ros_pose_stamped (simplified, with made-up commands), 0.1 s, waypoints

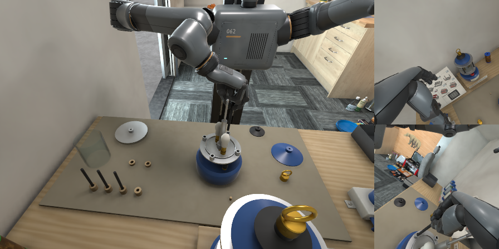R 492 -86 243, 1 14 -99, 7 99 14, 0, tips 17 40 123, 24 49 124, 6 57 124, -14 43 56. L 610 120 500, -1 0 -100, -100 0 1, 96, tips 17 13 122, 29 -106 123, 6 -107 125, -18 -107 121. Base. Camera 952 -176 562, -75 -7 -66, -8 100 -2
right_pose: {position: {x: 0.4922, y: -0.0864, z: 0.2432}, orientation: {x: 0.034, y: 0.997, z: 0.068, w: 0.005}}
right_gripper: {position: 0.0000}
right_thumb: {thumb_x: 0.0168, thumb_y: 0.0400, thumb_z: 0.1228}
right_index: {index_x: 0.0237, index_y: 0.0494, index_z: 0.1241}
right_middle: {middle_x: 0.0056, middle_y: 0.0566, middle_z: 0.1241}
right_ring: {ring_x: -0.0135, ring_y: 0.0426, ring_z: 0.0564}
left_pose: {position: {x: 0.6104, y: 0.1195, z: 0.4999}, orientation: {x: 0.707, y: -0.707, z: -0.003, w: 0.002}}
left_gripper: {position: 0.0960}
left_thumb: {thumb_x: 0.0169, thumb_y: 0.0126, thumb_z: 0.1220}
left_index: {index_x: 0.0291, index_y: -0.1060, index_z: 0.1235}
left_middle: {middle_x: 0.0056, middle_y: -0.1069, middle_z: 0.1246}
left_ring: {ring_x: -0.0180, ring_y: -0.1070, ring_z: 0.1210}
base: {forward: 0.0000, left: 0.0000, turn_left: 0.000}

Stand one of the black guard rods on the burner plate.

right_pose: {position: {x: 0.4922, y: -0.0864, z: 0.2352}, orientation: {x: 0.034, y: 0.997, z: 0.073, w: 0.005}}
right_gripper: {position: 0.0007}
right_thumb: {thumb_x: 0.0172, thumb_y: 0.0453, thumb_z: 0.1208}
right_index: {index_x: 0.0239, index_y: 0.0476, index_z: 0.1234}
right_middle: {middle_x: 0.0056, middle_y: 0.0534, middle_z: 0.1230}
right_ring: {ring_x: -0.0133, ring_y: 0.0419, ring_z: 0.0571}
left_pose: {position: {x: 0.6107, y: 0.1193, z: 0.4998}, orientation: {x: 0.707, y: -0.707, z: 0.000, w: 0.000}}
base: {forward: 0.0001, left: 0.0000, turn_left: 0.001}
